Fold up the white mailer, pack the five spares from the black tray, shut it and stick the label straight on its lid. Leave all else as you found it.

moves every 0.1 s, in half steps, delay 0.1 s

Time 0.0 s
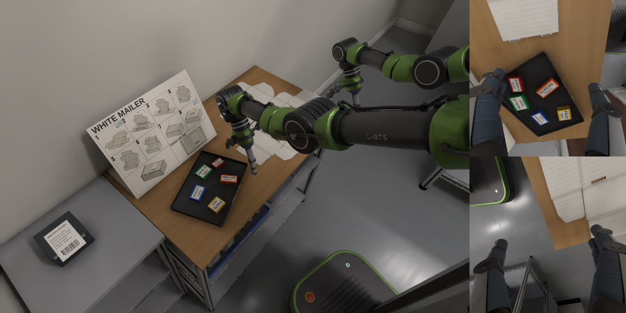C552 R614708480500600500443500582126t500425646i512574647m488574647e643621423 L506707411500600500557500418126t500575645i512426647m488426647e542615361

R502498497 L503496495
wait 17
R500498496502502501500t500501500i500499500m500499500 L504496500502498501500t500499500i500501500m500501500
R489504487505514508500t500509500i500491500m500491500 L511486516508486502500t500491500i500509500m500509500
R480510476509526515500t500512500i500488500m500488500 L522476532513472506500t500488500i500512500m500512500
R475510468512536519500t500511500i500489500m500489500 L531466542517462506500t500489500i500511500m500511500
R476504462514540520500t500510499i500490499m500490499 L533462541520458505500t500489500i500511500m500511500
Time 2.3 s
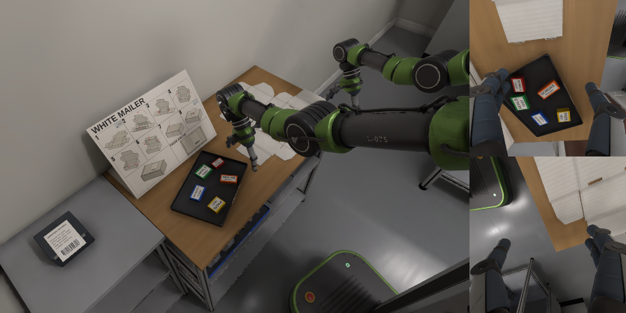C552 R612708479497600502449497586116t500433646i512566647m488566647e645624420 L507706413499600503562503422117t500568646i512434647m488434647e544618359

R479494461511542521500t500511500i500489500m500489500 L533460534521458504500t500489500i500511500m500511500
R483486459511542521500t500511500i500489500m500489500 L531460526521456504500t500489500i500511500m500511500
R485478460508544521500t500512500i500488500m500488500 L528460515521456504500t500489500i500511500m500511500
R488474458508544521500t500511497i500489496m500489496 L527458505521456501500t500489498i500511497m500511497
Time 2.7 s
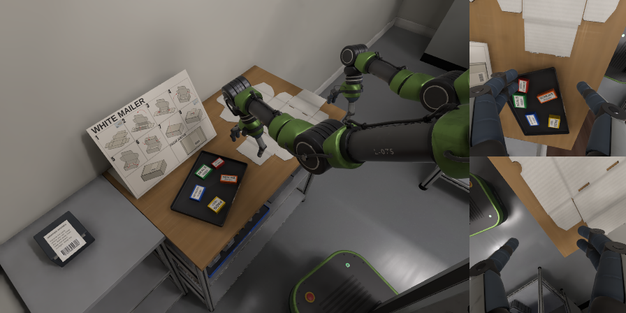C552 R608708473488599511470486595090t500446646i512553647m488553647e651634409 L512700420494599513578513439090t500554646i512447647m488447647e550626353

R493466458508544521500t500511493i500489492m500489492 L526456492521456501500t500489494i500511493m500511493
R497460458506544520500t500512486i500487485m500487485 L526456485520456498500t500488488i500512487m500512487
R500452458505544519500t500512486i500489487m500489487 L525456475520456498500t500488485i500512486m500512486
R503448457505544519500t500503499i500499500m500499500 L523456470518456497500t500495497i500501500m500501500
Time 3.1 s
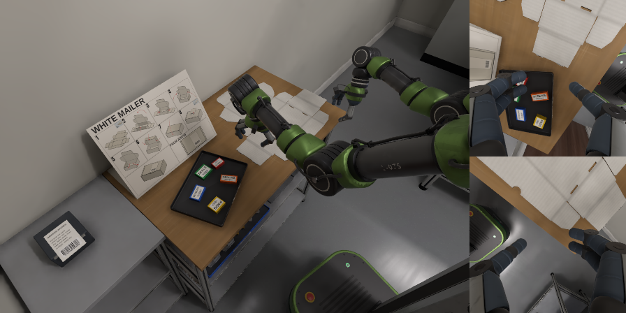C552 R606704467480596519497480598060t500460639i512537639m488537639e658641397 L516693421488597522591519463061t500540640i512462640m488462640e556634344

R506442459503544518500t500509497i500495499m500495499 L524454461518456497500t500492498i500505499m500505499
R509436459503546518500t500500499i500500499m500500499 L523452455519456495500t500498498i500500499m500500499
R512432458502546520500t500509494i500493495m500493495 L524450449519454495500t500493495i500507495m500507495
R513428456500544519500t500512493i500491495m500491495 L524448445519454493500t500488493i500509495m500509495
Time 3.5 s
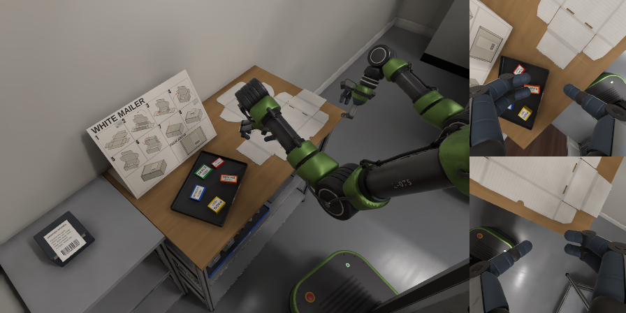C552 R607694461477593527524479595044t500469633i512531634m488531634e664645386 L519686415483595528597521488046t500531634i512468635m488468635e562641332

R514426457500544519500t500516492i500488495m500488495 L528446440519456493500t500502498i500500497m500500497
R516424458497544520500t500495500i500503499m500503499 L527444437519456493500t500504500i500498499m500498499
R518422459497544520500 L526444434520456491500t500507501i500496500m500496500
R521420459496544521500i500508502m500508502 L527440432520456491500
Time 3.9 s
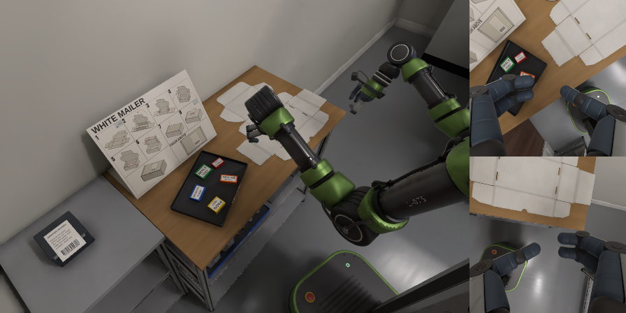C552 R609683454475591533549482585024t500481626i512522629m488522629e670648375 L523677406479592533597517515040t500528629i512472631m488472631e570646320

R521418459496544521500 L531438430520458491500
R521416459495544520500 L534434429521458489500
R520414460494542522500 L535432428521458489500
R519418465494540522500 L533434431519460488500
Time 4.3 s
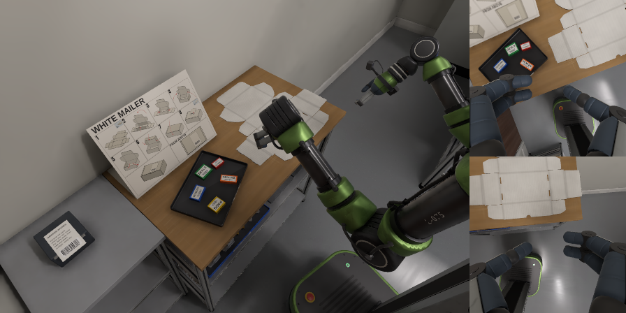C552 R612669448473589538570491571043t500469629i512530631m488530631e674648366 L528667396475589537591509540044t500531630i512470631m488470631e579648308

R514442473495528516500 L526452450514472492500
R509468485 L514472473508484495500
hold
hold
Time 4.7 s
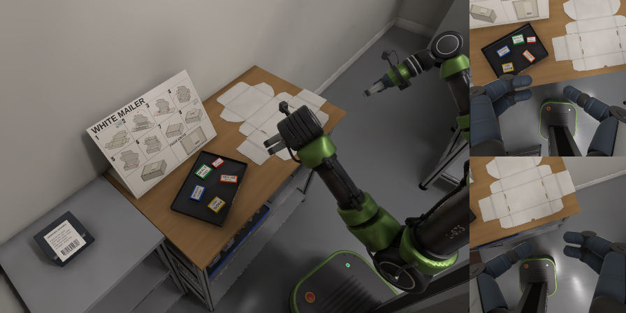C552 R615659444472587540582500557044t500469629i512530631m488530631e677648361 L532659387472587541583500556044t500531630i512470631m488470631e587648299

L501500498
hold
hold
hold
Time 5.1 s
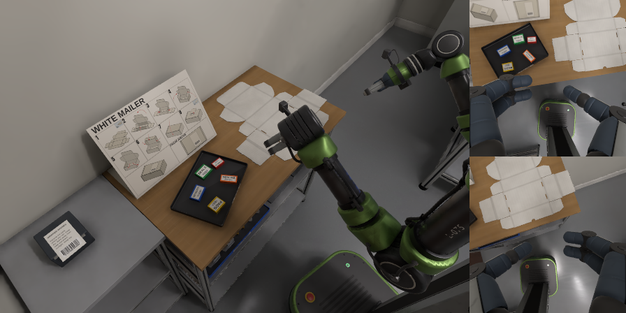C552 R615659444472587540582500557044t500469629i512530631m488530631e677648361 L532659387472587540582500557044t500531630i512470631m488470631e588648299

R503498495 L503498495
R503498495 L503498495
hold
hold
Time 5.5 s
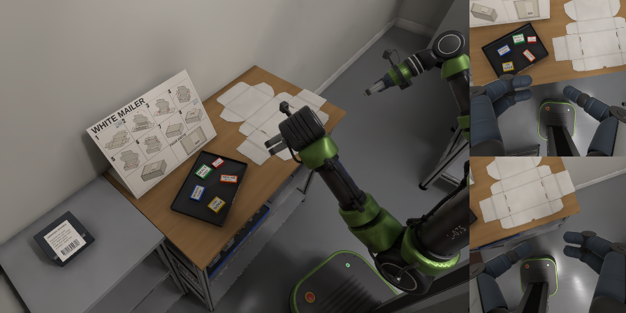C552 R615658443472587540582500557044t500469629i512530631m488530631e677648361 L533658386472587540582500557044t500531630i512470631m488470631e588648299

hold
B502497502
B508490506
B515481511
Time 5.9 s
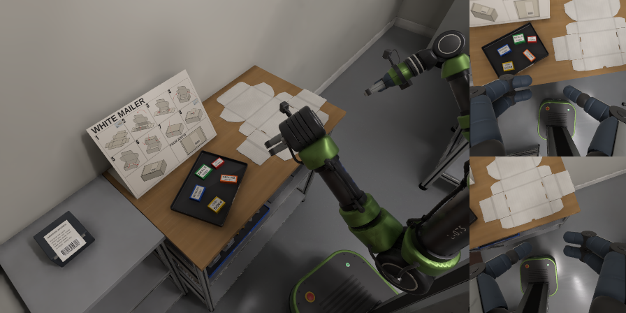C552 R615658444472587540582500557044t500469629i512530631m488530631e677648361 L533658386472587541582499557044t500531630i512470631m488470631e588648299

B522472515
B528464519
B533458523
B537453526
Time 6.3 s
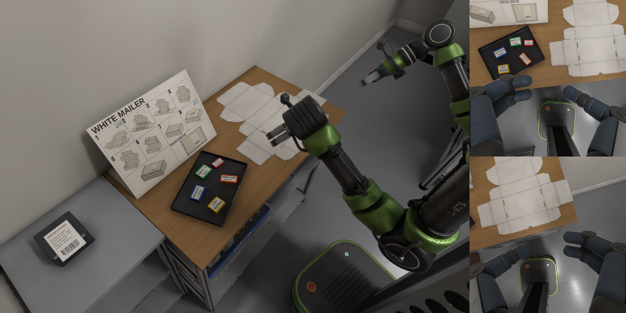C552 R613658458470587539579500561044t500469629i512530631m488530631e679648376 L534658397470587539579499561044t500531630i512470631m488470631e593648310

B540450528
B541449529
B541450529
B539452528
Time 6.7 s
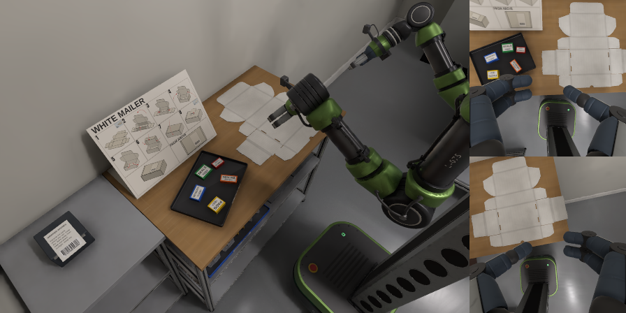C552 R609659483467587536573500568044t500469629i512530631m488530631e682648406 L536658415467587536573500568044t500531630i512470631m488470631e602648333

B536455525
B532460522
B526466519
B520474515
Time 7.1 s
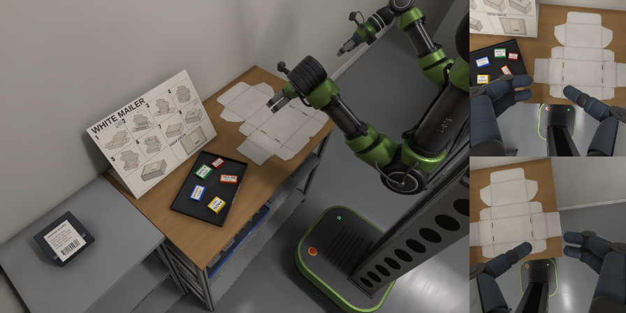C552 R604659504464587533568501573044t500469629i512530631m488530631e682648433 L535658431464587533568500573044t500531630i512470631m488470631e607648354

B514482510
B507491505
hold
hold
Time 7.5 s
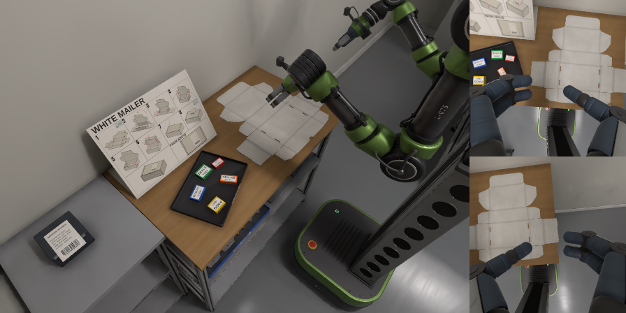C552 R601659511463587532566501575044t500469629i512530631m488530631e681648445 L535658436463587532566500575044t500531630i512470631m488470631e610648363

hold
hold
hold
hold
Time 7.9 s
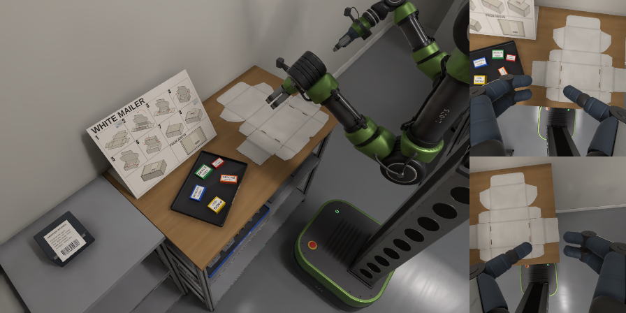C552 R601658509463587532566500575044t500469629i512530631m488530631e681648444 L535658435464587533566499575044t500531630i512470631m488470631e609648363

hold
hold
hold
hold
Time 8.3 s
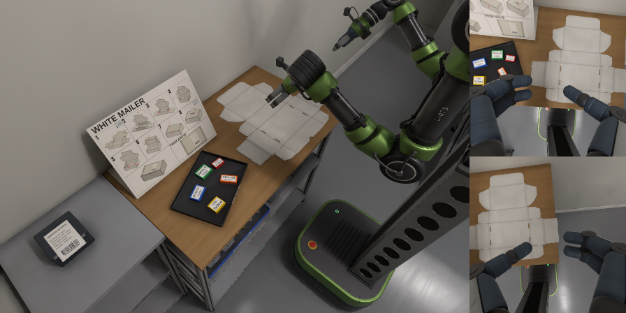C552 R601659510463587532566500575044t500469629i512530631m488530631e681648445 L535658435464587533566500575044t500531630i512470631m488470631e609648363

hold
hold
hold
R503506499e500506500 L503506499e500506500
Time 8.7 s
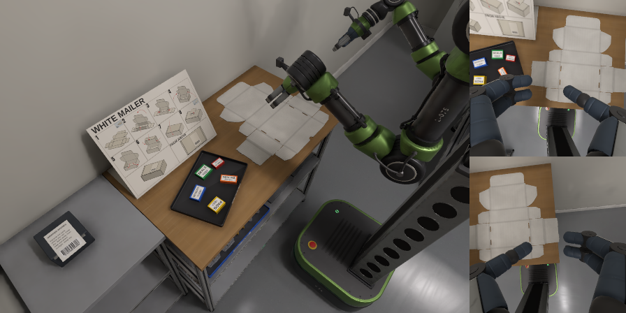C552 R601658510463587532566500575044t500469629i512530631m488530631e681648445 L535658435464587533566500575044t500531630i512470631m488470631e609648363

R502518497e500520500 L502518497e500520500
R502538497e501536498 L502538497e501536498
R502554497e502548497 L502554497e504548498
R501564498e502554497 L501564498e504554498
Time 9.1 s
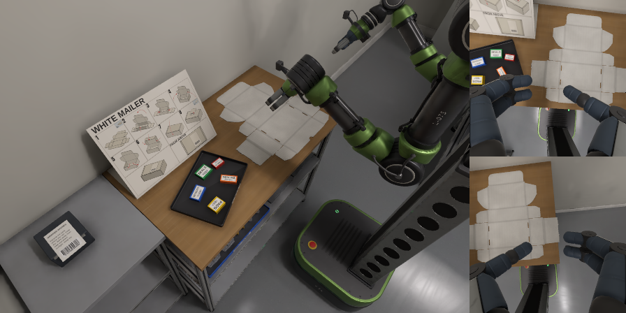C552 R601662510463587532566500575044t500469629i512530631m488530631e681651444 L535662435464587533566500575044t500531630i512470631m488470631e610651363

R503562499e501556498 L500562500e503556499
R502558501e500556500 L500558500e500556500
R503548499e499556502 L503548499e497556501
R501534498e496550507 L503534499e495550504
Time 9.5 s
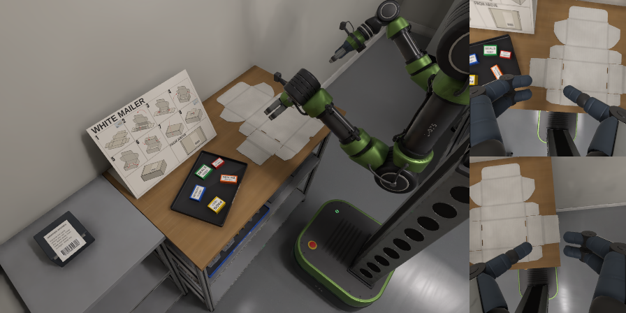C552 R601673510463587532566500575044t500469629i512530631m488530631e682659444 L535673435464587533566500575044t500531630i512470631m488470631e610659363

hold
hold
hold
hold
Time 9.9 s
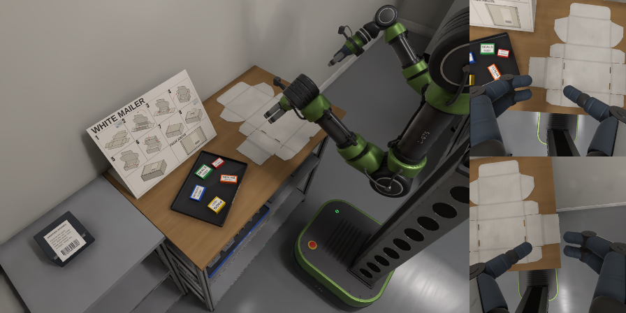C552 R601676510463587532566500575044t500469629i512530631m488530631e681666445 L535676435463587533566500575044t500531630i512470631m488470631e609666363

R501532487491500495500 L510532495495500492500
R501564475484498488500 L517564492490502482500
R499594464477498484500 L524594491485502474500
R497608458472498481500 L527608491484502469500
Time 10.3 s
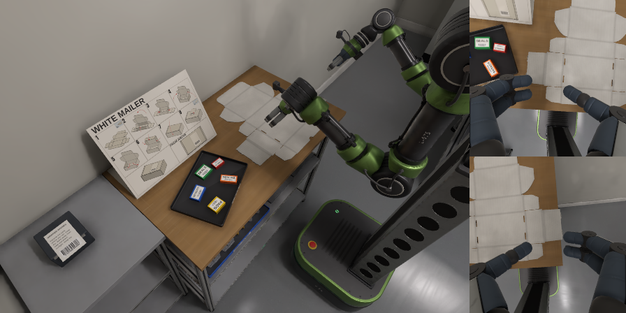C552 R601682508467590527566502575044t500469629i512530631m488530631e681666444 L536682435469590530567498575044t500531630i512470631m488470631e610666363

R497616456470498480500 L530616490482502468500
R499618455469498478500 L531620491482502468500
R500618453469498478500 L531620491480504467500
R500618453470498480500 L531620491480504467500
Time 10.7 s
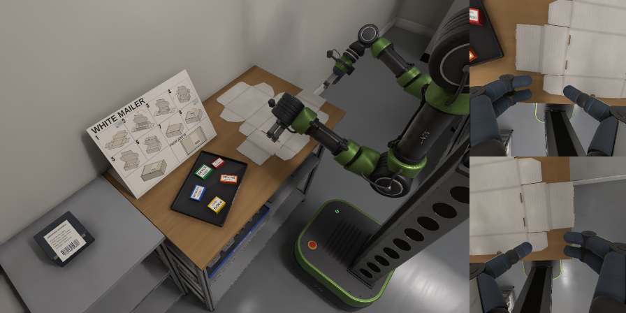C552 R601701501477597512566506575044t500469629i512530631m488530631e682666444 L541701433486597521567494574044t500531630i512470631m488470631e609666363

R499618455470498480500 L531620491480504467500
R497616458472498481500 L529616492484502469500
R497604467479498485500 L523604493487500478500
R498590476486498492500 L518588497492500486500
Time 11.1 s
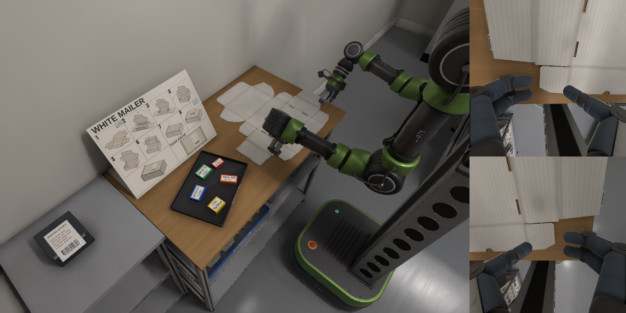C552 R601720493489599495566511574044t500469629i512530631m488530631e679666447 L546721432504599511567489574044t500531630i512470631m488470631e605666366

R498570485493500496500 L512568500
R499552490 L509550501
R500530493
L503514499
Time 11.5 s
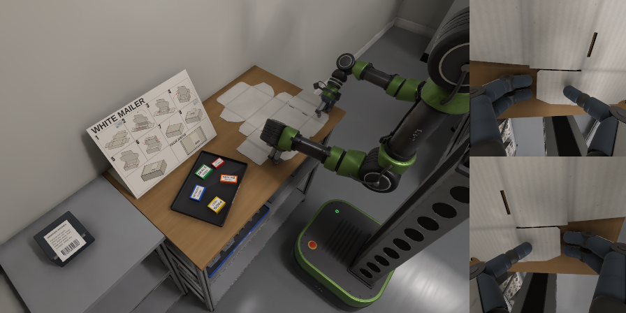C552 R600732491492599491566512574044t500469629i512530630m488530630e677666449 L548732432509599509566488574044t500531630i512470630m488470630e603666367

R502508497
hold
hold
R499504495 L508504502
R496500491i500501502m500501502 L512500507i500498502m500498502
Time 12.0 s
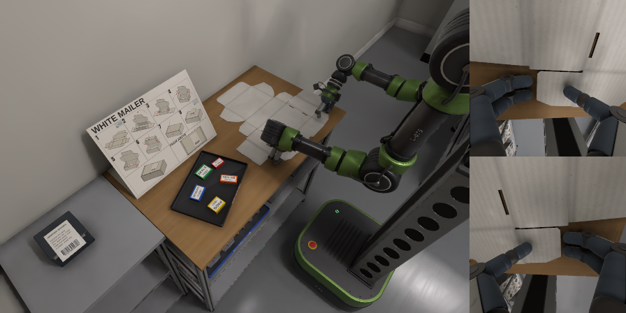C552 R600732491492599492566511574043t500469629i512529629m488529629e677666449 L548732432508599508566489574043t500531630i512471629m488471629e603666367

R492500486i500501502m500501502 L515500509
R491500485 L514500511i500498502
R492500486 L514500508i500499502m500499502
R496498491 L509498505
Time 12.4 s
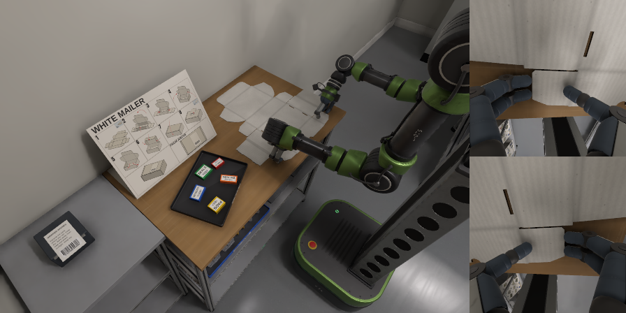C552 R599732489492599491566511574044t500469629i512530630m488530630e677666449 L549732433508599508566489574044t500531630i512470630m488470630e604666367

R498496492i500499501m500499501 L508496502
R500490493 L506490501i500502501m500502501
R500480493i500497500m500497500 L506482501i500503500m500503500
R498470492m500496499 L507470504i500504499m500504499
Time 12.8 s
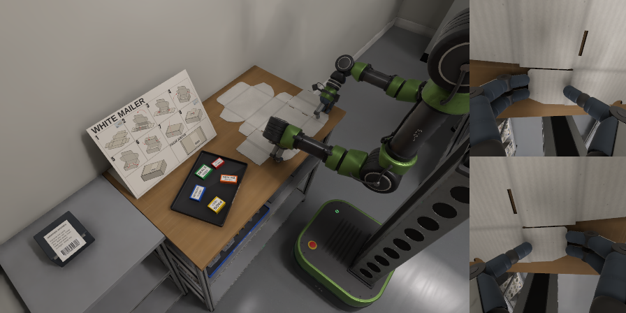C552 R598731489492599491566512574047t500469629i512533632m488533632e678666449 L550731434508599508566488574048t500531630i512466632m488467632e604666367

R493460489i500495499m500495499 L511460509i500505499m500505499
R487454483 L517454515i500506498m500506498
R479450473i500494498m500494498 L526450523i500507498
R473452464499498502500i500492498m500492498 L532452531503498499500i500508497m500508497
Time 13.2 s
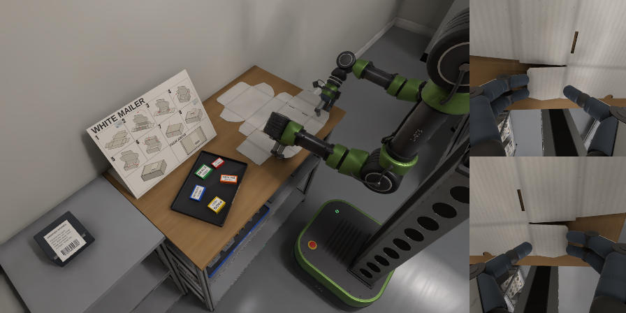C552 R598726488492599491566512574048t500469629i512534632m488534632e678666449 L551726435508599508566488574049t500531630i512465633m488465633e604666366

R465460453498488511500i500491497m500490497 L540460541511490502500i500510497m500510497
R462472444497476520500t500504500i500495500m500495500 L547472550520478503500t500496500i500505500m500505500
R461496441497466528500t500504499i500494500m500494500 L549496554526470504500t500496498i500505500m500506500
R463520445496462530500t500504499i500495501m500496501 L547520550530466504500t500495498i500503500
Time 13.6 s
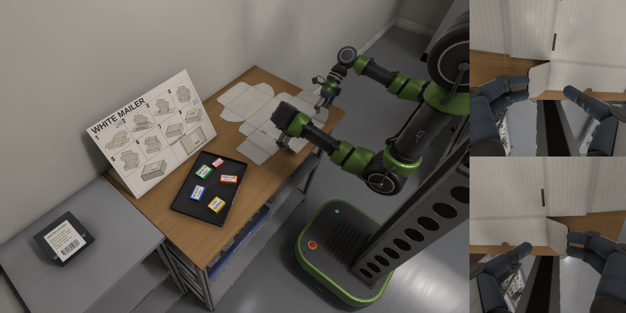C552 R593717482489599492562513577046t500470629i512533630m488532629e678666448 L555717441505599512563487577046t500530630i512468630m488467629e607666364

R470544453493460531500t500504499i500495501m500497502 L540544541532466505500t500495498i500502500m500504502
R477560460491462527500t500505499i500498503m500501504 L532558531529466506500t500495499i500499502m500500505
R483562471492472521500t500506498i500500502m500502503 L522548525522476506500t500496499i500502500m500503500
R486544480496484514500t500498501i500499501m500500501 L518544516514486504500t500499501i500501501m500502501
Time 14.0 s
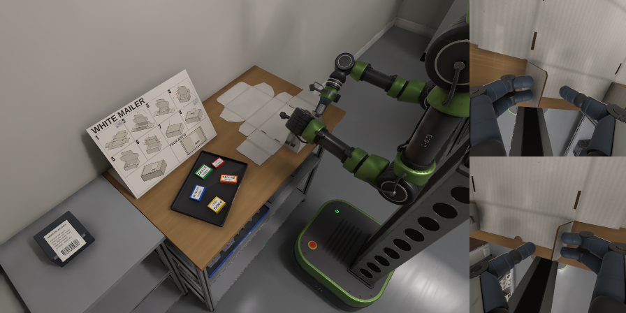C552 R588722474477596486542523588034t500475628i512527629m488526629e679666448 L562722449498596527548477584035t500524627i512473629m488472629e614665356

R493538484t500496502i500499502m500500501 L514540508t500504502
R497532489 L510534504i500500501m500500502
R499524495i500500501 L505524503
R500508500m500501501 L500508500
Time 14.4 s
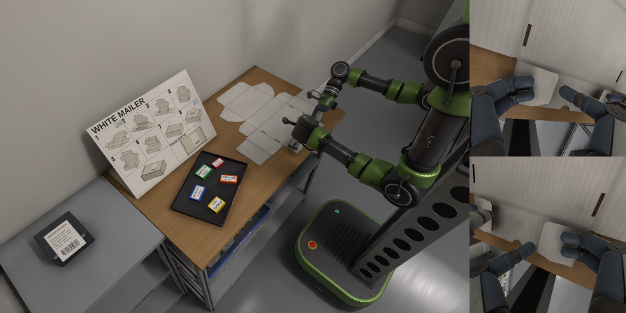C552 R586728471472594483534527590035t500474629i512526631m488525630e677666449 L564728451495595532544473586035t500526629i512473630m488474630e615664354

R506474506m500501502 L496478495m500499503
R510442511498502499500t500496500i500504500m500506503 L492446490500502500500t500504500i500496500m500494503
R513424517500510493500m500507502 L486426484494508499500m500493502
R515424518501520487500m500505501 L485424479486516496500t500504500m500493501
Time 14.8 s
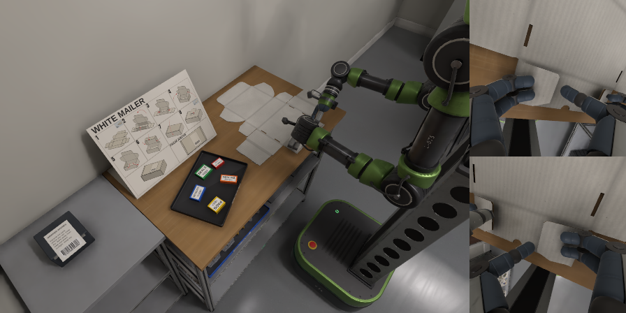C552 R586726472472594482534527590037t500472630i512526631m488526631e678666449 L563726450495594532544473586037t500527629i512473630m488474631e616664354

R515436518504528479500m500501500 L483434478481526493500m500497500
R510448522503534476500m500499499 L479446480475530492500m500500499
R501462536503534476500 L464460490475530492500m500502499
R489474552502530478500 L443476501476526493500
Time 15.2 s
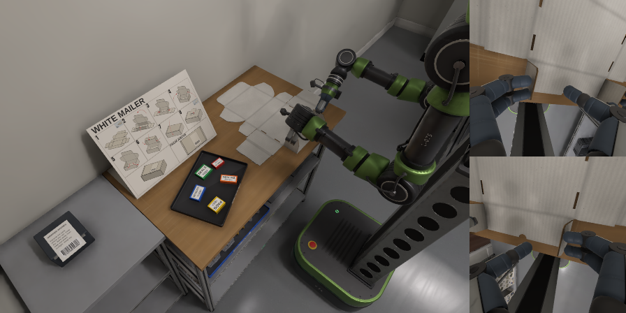C552 R588715475480597487548522585044t500469630i512529631m488531631e679666448 L561715447501597524553479582045t500531629i512470630m488468631e612665359

R473494575502522485500 L420496516483518494500
R456512595502514489500 L400514533490512496500
R448526609501508494500 L390526543494508499500
R442530614500504496500 L385530547496506500500
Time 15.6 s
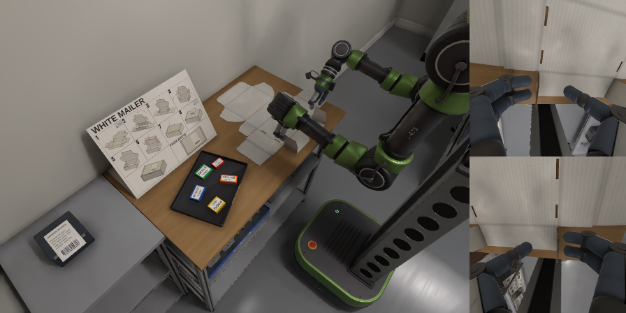C552 R585713486488599490561515577043t500469630i512529631m488530631e671665454 L549713449507599514562485577045t500531629i512470630m488470631e600666371

R442532614500504496500 L383532546496504500500
R440532613502504497500 L383532546497504501500
R440532613502504497500 L383532546497504501500
R442534610502504497500 L387534546497504501500
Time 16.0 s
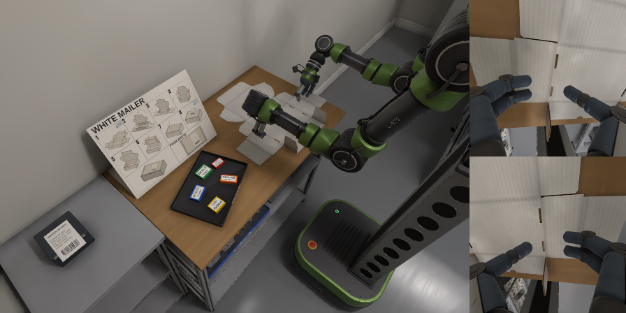C552 R575719505491599490564514576043t500469630i512529631m488530631e657661467 L530719456508599511564486575045t500531629i512470630m488470631e583662383

R451544592501504498500 L409542538497504501500
R462552566 L436550529
R478552536 L466552517
R489544514 L488544509
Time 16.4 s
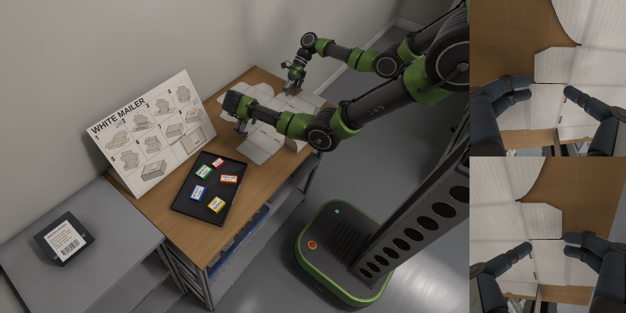C552 R566726521492599490565513575043t500469630i512530631m488530631e643653481 L514726463509599509566487574045t500531629i512470630m488470631e566652395

R499528502 L501526503
L504512500
R501504498
Ri500501500
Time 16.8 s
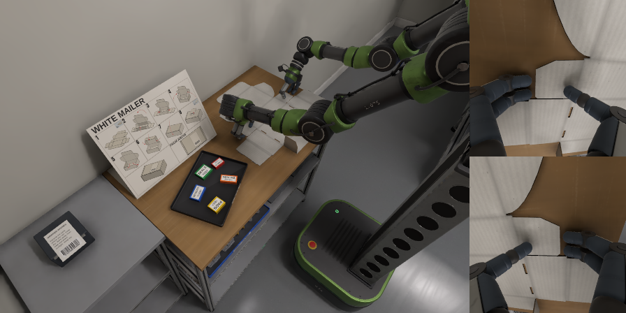C552 R564732523492599491566513574043t500469630i512529631m488530631e640650485 L512732464508599509566488574044t500531629i512470630m488470630e562649398

hold
Li500500501
R506500501500502500500 L509502505
R512500507m500501501 L518502516
R514500511i500502501 L522502521
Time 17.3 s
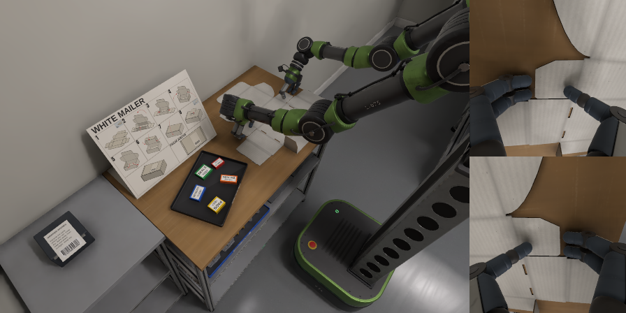C552 R564732523492599491566512574043t500469630i512529630m488529630e640650485 L512732464508599509566488574044t500531629i512470630m488470630e562649398

R512500507 L522502518
R504500500 L518502513500502500500
R498502492m500502501 L516502512m500500501
R495500490i500502501 L513502510
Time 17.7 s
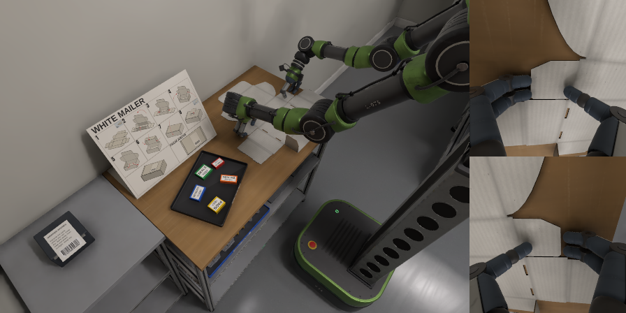C552 R566732524492599491566512574043t500469630i512529630m488529630e641650485 L515732468508599509566488574044t500531629i512470630m488470630e563650399

R495498490 L510500506
R496496491 L509496505501500498500i500501501m500500501
R497492493 L508492502i500502501m500501501
R499484495i500498500m500497500 L508484502i500503501m500502501
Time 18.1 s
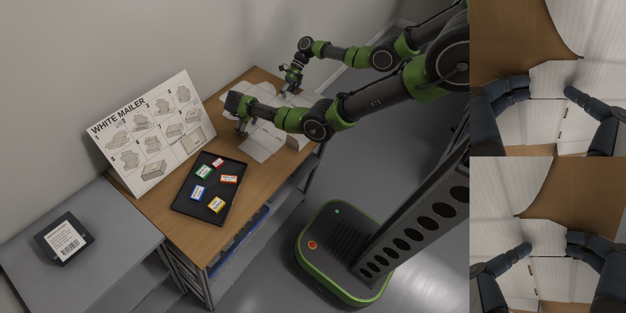C552 R565731524492599492566512574047t500469630i512533631m488533631e640650485 L516731469508599509566489574046t500531629i512468631m488468631e564650399

R498474492i500497499 L508476502i500504500m500503500
R496464488i500496499m500496500 L510464506i500505499m500504499
R492456483i500495499m500495499 L514456511
R484452476m500494499 L522452518i500506498m500505498
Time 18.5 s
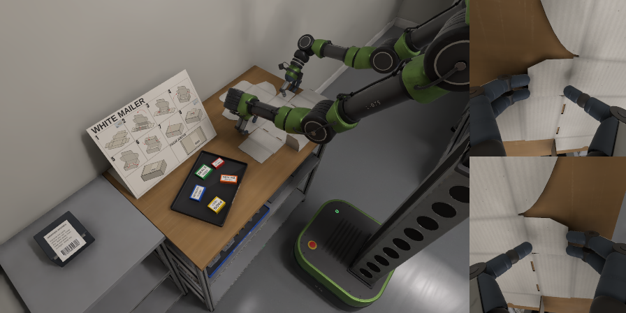C552 R564728523492599491566512574047t500469630i512534632m488534632e641651483 L516728469508599509566488574047t500531629i512467632m488467632e565651399

R475450468i500493498m500493498 L531450526i500507498m500506498
R468456457499492506500i500492498m500492498 L538456537504494500500m500507498
R462466447499482513500i500491498m500491498 L546466547513484501500i500509497m500509497
R459484440496470521500t500502499i500496500m500496500 L550486552522474502500t500499500i500503500m500504500
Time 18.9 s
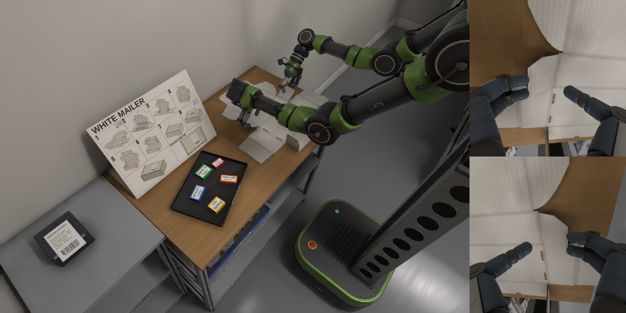C552 R562720520491599492566512574048t500469630i512534631m488534631e642652481 L519720472507599509566489574048t500531629i512466631m488466631e568652398

R463510442495464527500t500505498i500496500m500497500 L549510551528468503500t500496499i500503500m500504501
R469532448494460529500t500506498m500499501 L544534543530466504500t500494498i500500501m500502502
R475552457491460530500t500506499i500498502m500501503 L536552536531464507500t500494498i500499501m500501503
R482564463493466524500t500505499i500500503m500503505 L528562527525470506500t500494498i500502500m500497506
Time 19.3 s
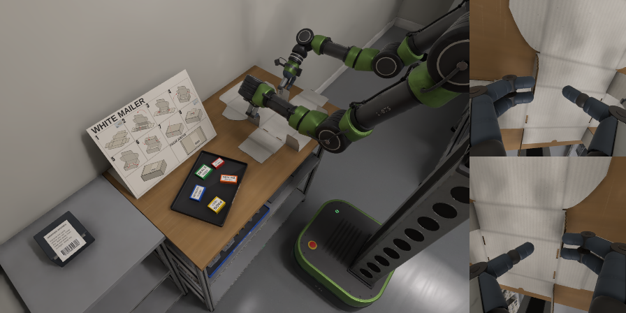C552 R555716511480597489550519585034t500473628i512526626m488523625e640652479 L526717481501597522554481582036t500528628i512473629m488477624e576657394

R484552476t500503500i500499501 L520548521517480506500t500497500i500502500
R491540480t500497502i500499502m500499502 L517540510
R498534485m500500501 L514536504t500504503i500500502m500500502
R499526490499498502500m500500501 L511528502t500504502i500500501
